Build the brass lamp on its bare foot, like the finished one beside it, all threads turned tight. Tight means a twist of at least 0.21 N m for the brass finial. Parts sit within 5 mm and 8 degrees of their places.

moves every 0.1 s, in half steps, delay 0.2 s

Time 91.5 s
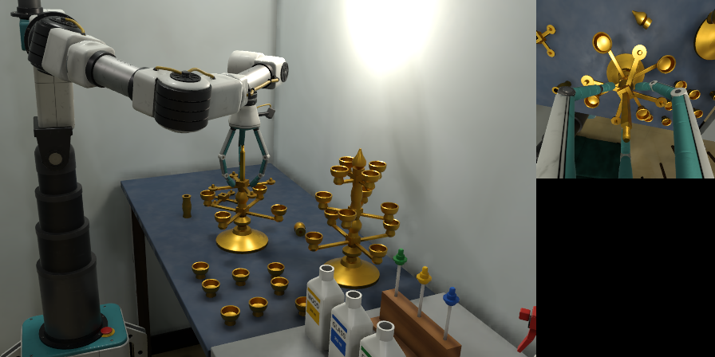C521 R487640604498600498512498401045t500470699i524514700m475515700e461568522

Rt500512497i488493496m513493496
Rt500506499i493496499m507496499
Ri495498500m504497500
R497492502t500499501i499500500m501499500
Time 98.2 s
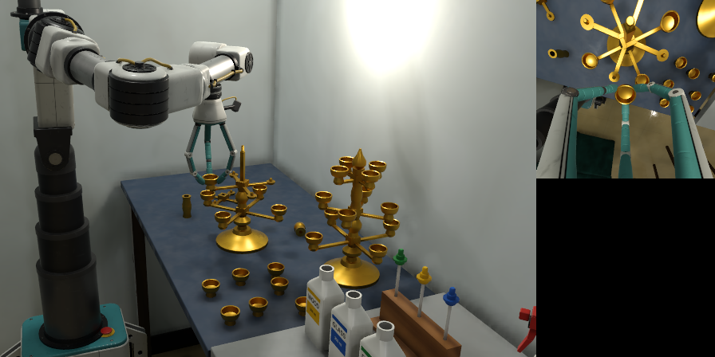C521 R468632591500600500519500402032t500478698i519511699m480511699e445561504

R498494516
hold
hold
hold
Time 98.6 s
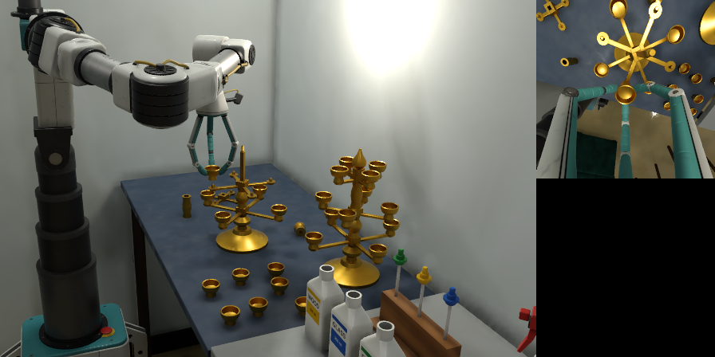C521 R468630598500600500519500402032t500478698i519511699m480511699e453564511

R497512502
R497524502
R498532501
R499532498t500506499i492495498m509494497
R499522498t500502499i497498499m503498499
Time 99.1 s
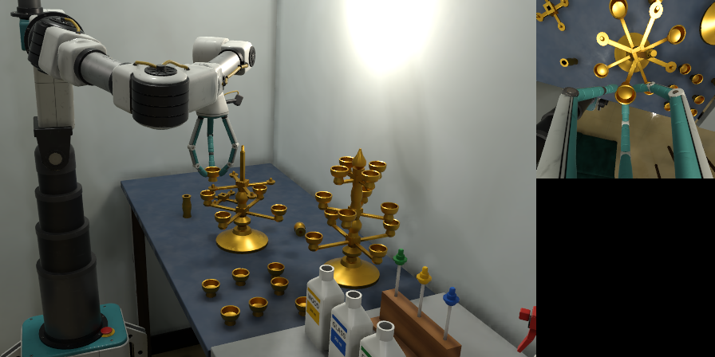C521 R468632598500600500519500402032t500478698i519511699m480511699e453564511

R497512499t500499500i501500500m499500500
Rt500499500i501501500m499501500
Rt500499500i501501500m499501500
Rt500498500i502501500m498501500
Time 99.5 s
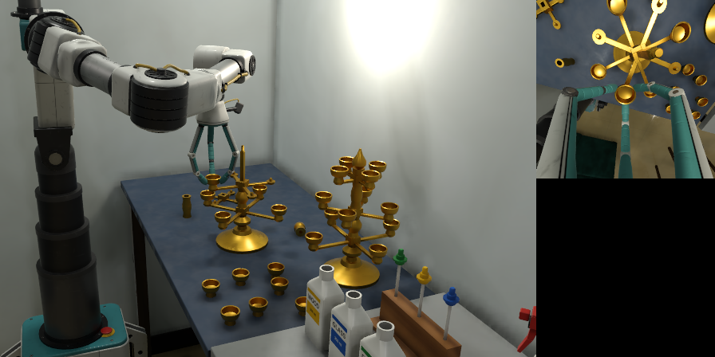C521 R469637597500600500519500402034t500476698i520511699m479512699e452565511

Rt500494500i506503500m495503500
Rt500493500i507504500m494503500
Ri506503500m496503500
Rt500497501
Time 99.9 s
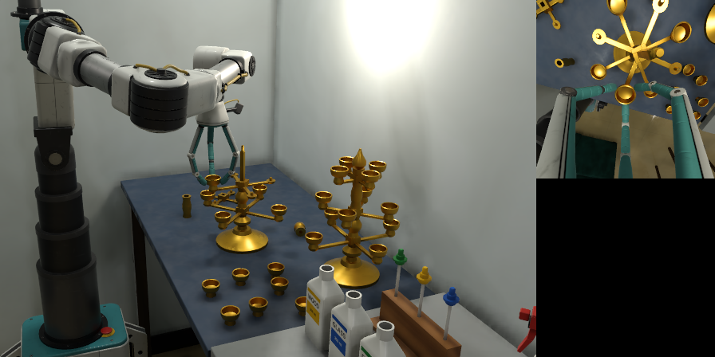C521 R469637597500600500519500402042t500473699i523513699m476514699e452565511

hold
hold
R499470498500498500500m499500500
R502444489i501501501
R520434454500492500500
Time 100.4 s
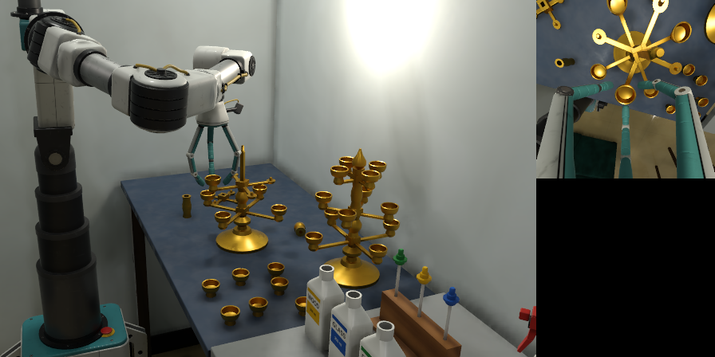C521 R468637597500600500519500402053t500467700i529516699m472517699e452565511

R536446412500486500500
R549480377500480500500
R555516361500478500500
R555556361500476500500
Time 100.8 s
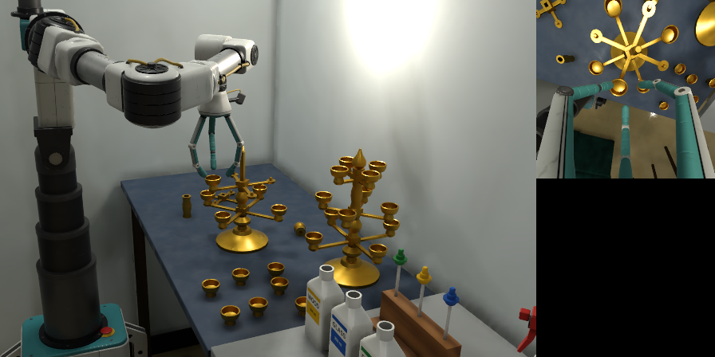C521 R471629592500600500522500402055t500467700i530517700m471517699e448562506

R554586371500476500500
R547612386499476498500
R541630399499476498500
R534642416499476498500
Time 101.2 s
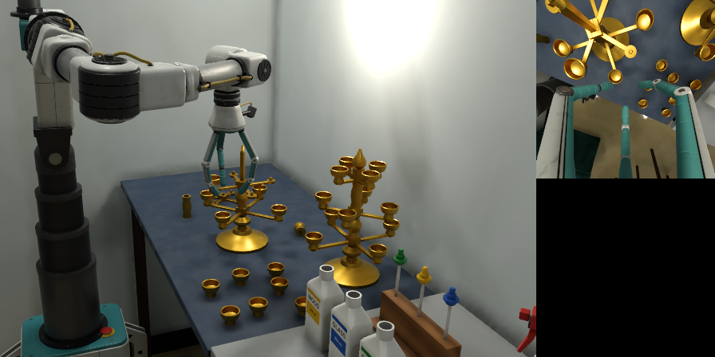C521 R480635571499600501534501406055t500467700i530517700m471517699e433557495

R527646428499476498500
R518632447499480498500
R514606462499484498500
R506566480
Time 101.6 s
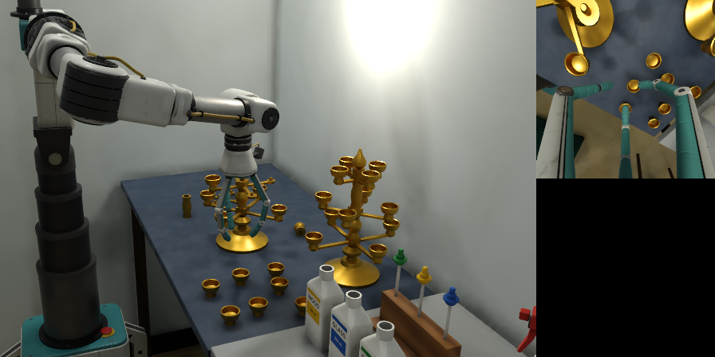C521 R486656556499600501546501411055t500467700i530517700m471517699e429558493

R501534490
R498512497
hold
hold
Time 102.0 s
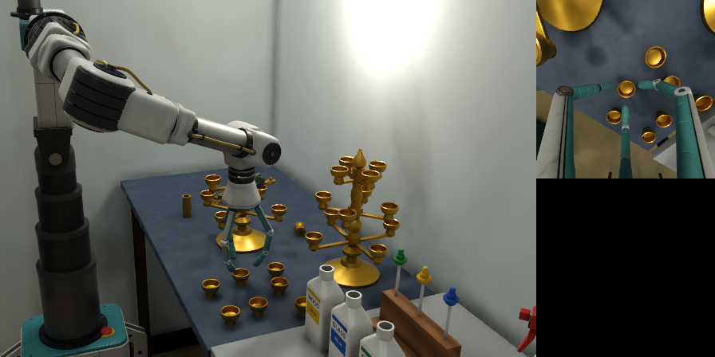C521 R488670551499600500552501414055t500467700i530517700m471517699e430561494

hold
hold
hold
R498496501
R499494503
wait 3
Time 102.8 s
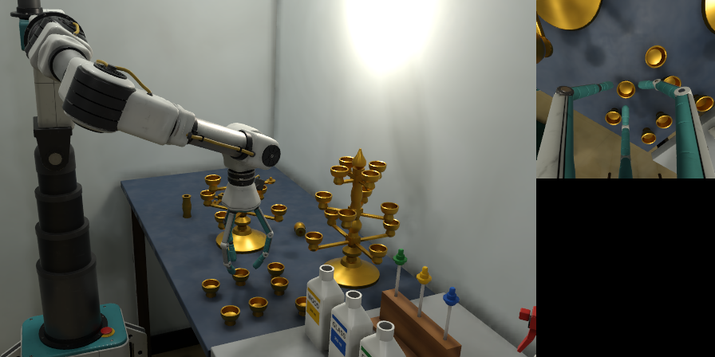C521 R488671551500600500552500415055t500467700i530517700m471517699e431561494

R498522501
R496542501t500503500i497498500m502499501
R496544501t500505500i495497500m504498501
R497530499t500505500i495497500m504498500
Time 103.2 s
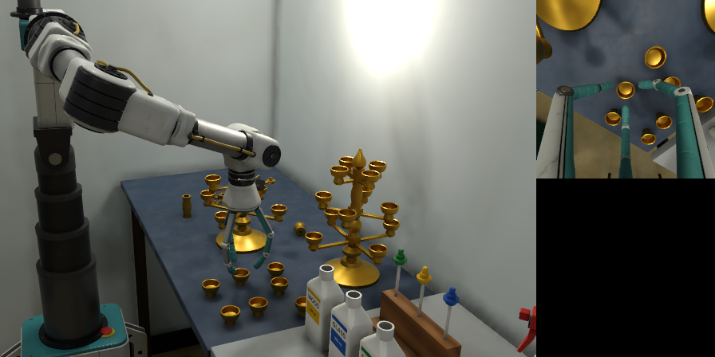C521 R488672551500600500552500415054t500467700i529517700m471517699e431561494

R497514499499500498500t500505500i495497500m505497500
Rt500502499i497498499m503498499
Rt500506499i492495498m508495498
Rt500504500i497498500m504498500
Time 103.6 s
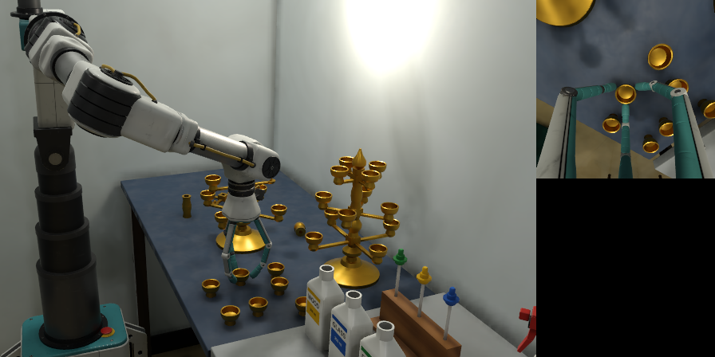C521 R488677551500600500552500415041t500474699i523513700m476514700e432563495

Rt500502500i497498500m503498500
Rt500505498i492496497m508495497
Rt500509497i487493495m513492495
R497494502m512493496
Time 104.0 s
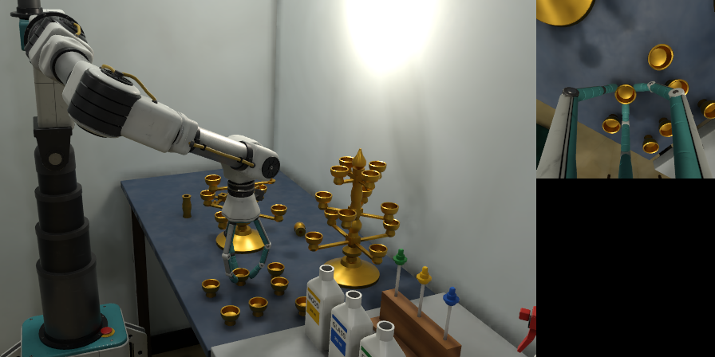C521 R488677551500600500552500415034t500476699i520511699m479512699e432563495

R497476502i489494497
R497454502
R498436501
R497430499
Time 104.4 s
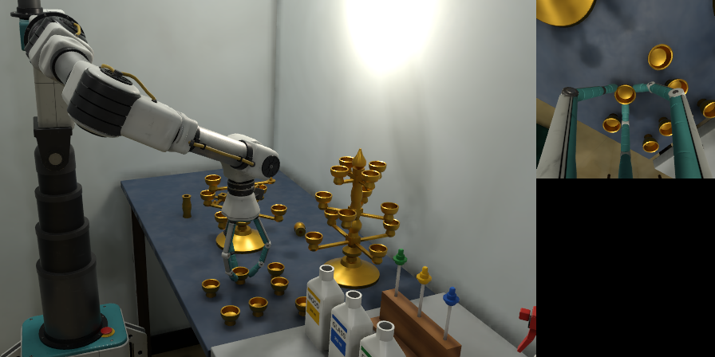C521 R488676551500600500552500415032t500477698i519511698m480511699e432563495

R498446501
hold
hold
hold
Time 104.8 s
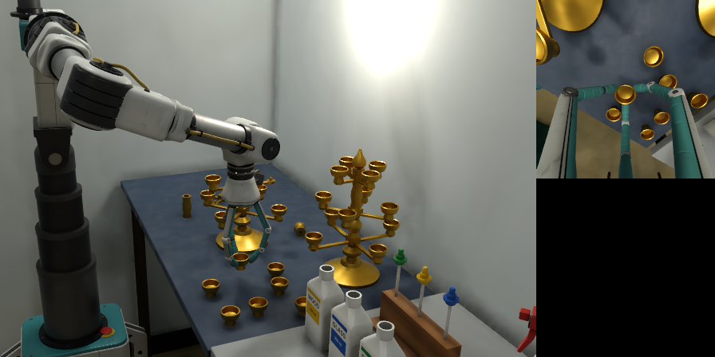C521 R488667551500600500552500415032t500477698i519511699m480511699e430560493

hold
hold
R510468508
R525438520
R542404539
